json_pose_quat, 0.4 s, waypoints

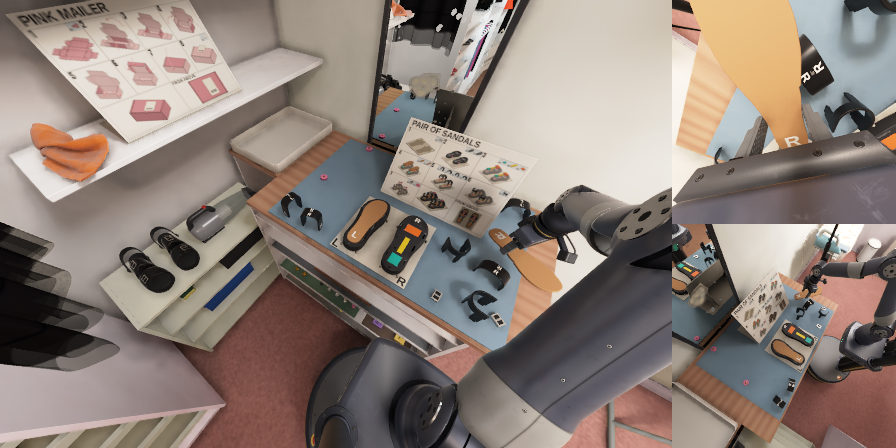R 588 -45 123, 11 4 -99, -78 62 -7, 52. Base. Camera 1 196 707, 48 34 -81, 58 -82 0
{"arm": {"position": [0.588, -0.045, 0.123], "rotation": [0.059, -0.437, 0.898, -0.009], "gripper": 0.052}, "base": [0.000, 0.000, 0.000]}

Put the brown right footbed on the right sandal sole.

{"arm": {"position": [0.529, -0.013, 0.133], "rotation": [0.019, -0.660, 0.751, 0.002], "gripper": 0.042}}
